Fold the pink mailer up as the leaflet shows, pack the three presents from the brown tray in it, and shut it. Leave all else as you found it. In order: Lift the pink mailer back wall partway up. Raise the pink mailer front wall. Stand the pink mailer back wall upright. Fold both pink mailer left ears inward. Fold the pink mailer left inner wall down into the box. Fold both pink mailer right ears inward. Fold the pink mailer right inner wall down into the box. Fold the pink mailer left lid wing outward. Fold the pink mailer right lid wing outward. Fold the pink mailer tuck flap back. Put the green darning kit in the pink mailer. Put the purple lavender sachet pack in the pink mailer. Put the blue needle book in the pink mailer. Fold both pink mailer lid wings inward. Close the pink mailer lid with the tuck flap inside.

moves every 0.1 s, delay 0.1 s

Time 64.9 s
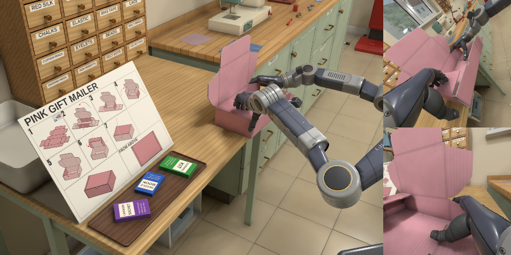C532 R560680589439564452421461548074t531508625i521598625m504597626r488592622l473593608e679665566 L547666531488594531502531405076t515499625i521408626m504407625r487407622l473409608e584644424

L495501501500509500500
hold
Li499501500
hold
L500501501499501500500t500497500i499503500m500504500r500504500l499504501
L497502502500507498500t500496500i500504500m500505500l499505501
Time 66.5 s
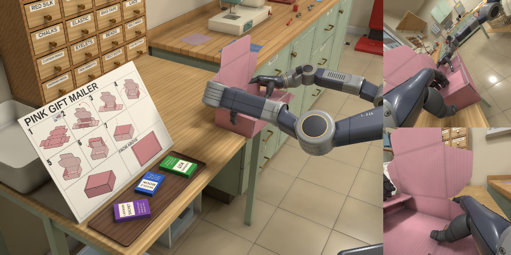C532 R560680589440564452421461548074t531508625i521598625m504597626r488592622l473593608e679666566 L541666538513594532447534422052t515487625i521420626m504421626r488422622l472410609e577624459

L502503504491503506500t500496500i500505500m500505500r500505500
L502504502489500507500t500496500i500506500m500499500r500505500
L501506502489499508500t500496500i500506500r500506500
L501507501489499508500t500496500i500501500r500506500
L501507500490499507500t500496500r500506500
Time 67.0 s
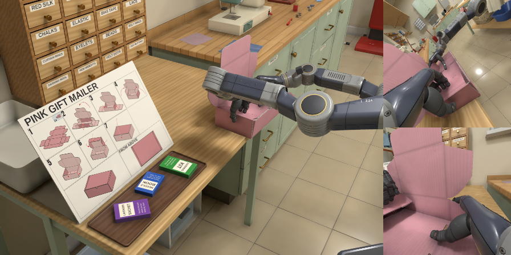C532 R560680589440564452421461548074t532508625i521598625m504597626r488592622l473593608e679666566 L541668539503599516440514421041t515482625i521427626m504423625r488430622l472410609e578621462

L498509500495499506500t500496500r500506500
L496511500499499505500t500495500r500506500
L495513499500499504500r500500499
L494514498500499504500t500495500r500499500
L494514498500499504500t500496500
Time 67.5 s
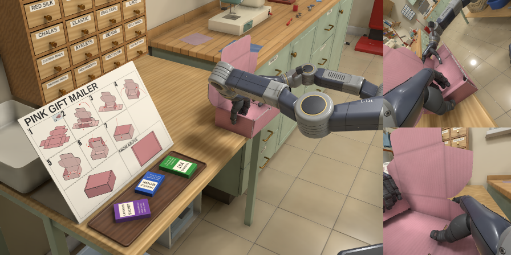C532 R560680589440564452421461548074t532508625i521598625m504597626r488592622l473593608e679666566 L540673539493599510440503420036t515476625i521426626m504423625r488434622l472410609e578623461

L494513499501499504500t500496500
L494513499501499503500t500496500r500501500
L495512499500499503500t499496500
L497507500t499496500
Lt500496500
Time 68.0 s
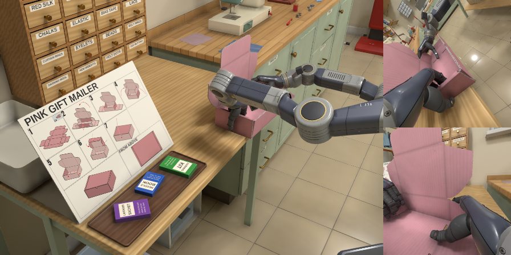C532 R560680589440564452421461548074t532508625i521598625m504597626r488592622l473593608e679666566 L537679539486598510441500420030t515470625i521426626m504423625r487432622l472410609e578626460

L499500499500500500500t500496500
Lt500496500
L500499499t501493498i500505499m500502500r500499499
L500499500t502479491i500513497m500506499l500501500
L500499500t504466482i499521494m500510497r500501499
Lt505465481i499522494m500510497r501507498l500502501
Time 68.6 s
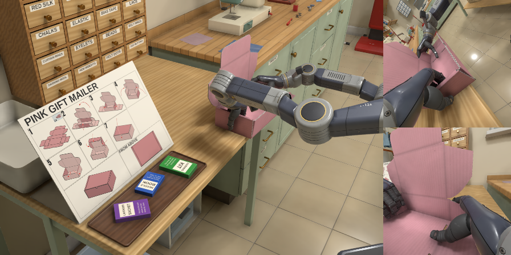C532 R560680589440564452421461548074t532508625i521598625m504597626r488592622l473593608e679666566 L537679539486598510441500420022t515464624i521428625m504426625r487430622l472411609e578626460

L501497501i499522493l500503501
Lt505469483i500520494r500506499
Lt504471484m501503499l500501500
Lt504473485m500502500
Lt504472485m500502500r500502500
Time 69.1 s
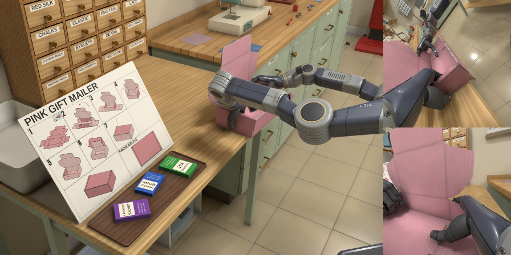C532 R560680589440564452421462548074t532508625i521598625m504597626r488592622l473593608e679666566 L536678538486598510441499419005t516456621i521438623m504436622r488436620l472413610e578626459

Li499514495m500502500r500503500l500501500
Li499515495
Lm500503499r500504499
L504499505501500501500t503475487i500513496m500501500r500503499
L504501505505500505500t502481491i500509497m500499500r500501499e497506485
L504503505508501510500t501486494i500506498m500498501
L505504504510501512500t500489495i500503499m500497501
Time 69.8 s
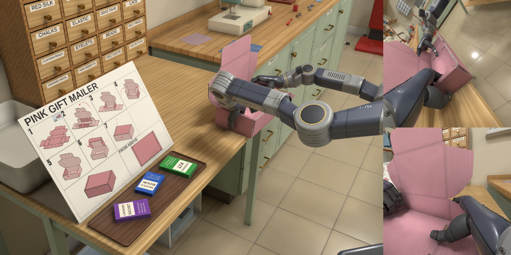C532 R560680589440564452421462548074t531508625i521598625m504597626r488592622l473593608e680665566 L536679538480597514441499419005t516457622i521438624m504436622r487437621l472414610e577629453

L504506504510501512500t499491497i500502500m500497502l500499500
L503508504510500512500t499492497i500501500m500497501r501500500
L503509504510500512500t499493498i500500501
R500516495 L503509504509501512500t500493498m500498500r500499501l501499500
L502512504509501513500i500499500
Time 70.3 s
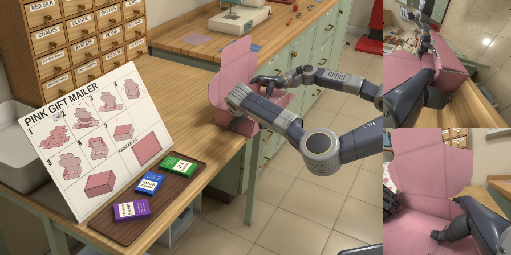C532 R560680589440564452421461548073t531509625i521598625m504597626r488592622l473593608e679665566 L536680539458586530441500419009t515460623i521440624m504432624r488437620l472413610e580640439

L500514504509500513500
L500516503508500512500t501490496l500498499
R499517495 L501517502505501508500t500490496
hold
L501518501l500501500
